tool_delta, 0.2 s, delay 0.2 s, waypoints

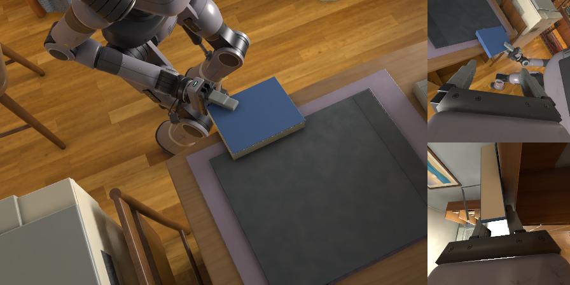R -27 1010 549, 86 -10 -50, 5 99 -11, 34. L 180 792 783, -45 57 -69, -89 -31 32, 94. Camera 1783, -7 91 41, 100 8 0

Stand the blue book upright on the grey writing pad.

R512472517492492492490 L500500500
